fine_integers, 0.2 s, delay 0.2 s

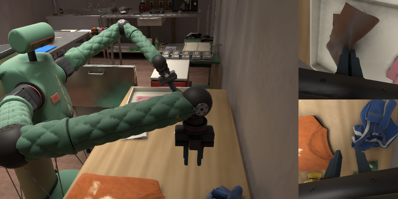R 858 -568 222, -1 0 -100, 100 0 -1, 29. L 801 229 91, 45 0 -89, -89 0 -45, 3. Base. Camera 800 -1164 746, -10 88 -46, 99 9 -4
85753,-56795,22194,-22181,-22150,32,2899,80121,22935,9146,-19620,19669,-4661,306,0,0,0

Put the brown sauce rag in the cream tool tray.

85748,-56849,22181,-22182,-22149,26,2899,75838,22651,6494,-18972,18974,-5662,267,-1,7,5
